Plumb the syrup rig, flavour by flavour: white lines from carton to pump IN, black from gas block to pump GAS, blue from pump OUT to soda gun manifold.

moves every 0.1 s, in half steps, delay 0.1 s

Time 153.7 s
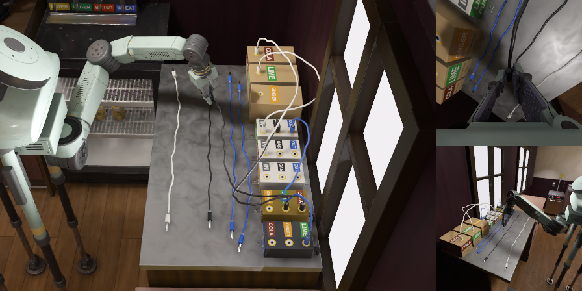C549 R499824595522596514422526443015e405797611

R532440492484484474500
R534438491484482474500
R535436489482482475500
R534436491482482475500
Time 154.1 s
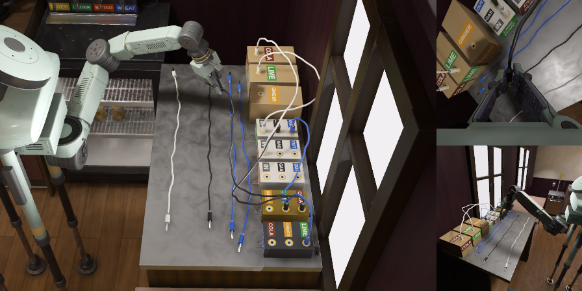C549 R506811593540591506436532430015e404796611

R534432488482482475500e517510500
R534428488482480475500e525516499
R532430489482480475500
R532426486482480475500
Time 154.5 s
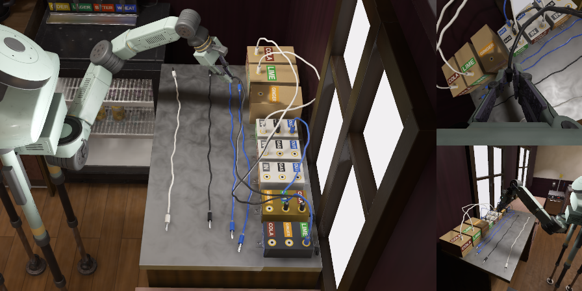C549 R515794591557582500456531416015e409797610

R532420484481478477500e529496486
R531420482481478479500e535496483
R533422479481478479500e536490479
R532418475482478478500e537486475
